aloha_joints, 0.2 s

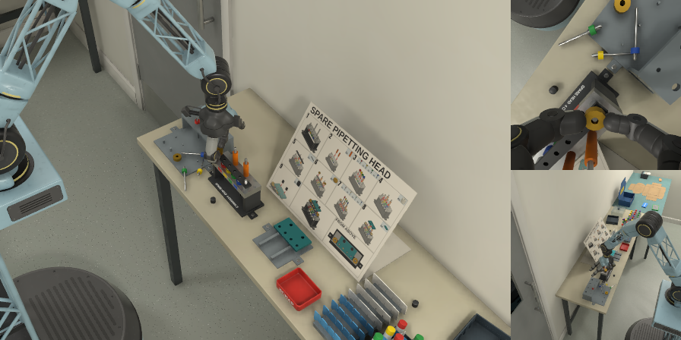R joints 2 32 -16 116 15 33 -65, 621 -144 118, 0 0 -100, 78 62 0, 19, tips 0 -23 157, 30 120 161, 0 19 159, -30 120 161. Torso joints 518. Base. Camera -87 -1351 1509, 39 57 -72, 82 -57 0
[0.027, 0.563, -0.271, 2.032, 0.256, 0.578, -1.142, 0.12, 0.000, -0.023, 0.157, 0.030, 0.120, 0.161, 0.000, 0.019, 0.159, -0.030, 0.120, 0.161, 0.518, 0.000, 0.000, 0.000]

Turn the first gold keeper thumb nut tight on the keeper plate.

[-0.020, 0.571, -0.336, 2.035, 0.335, 0.585, -0.964, 0.02, 0.000, -0.007, 0.149, 0.030, 0.112, 0.167, 0.000, -0.007, 0.144, -0.030, 0.112, 0.167, 0.518, 0.000, 0.000, 0.000]
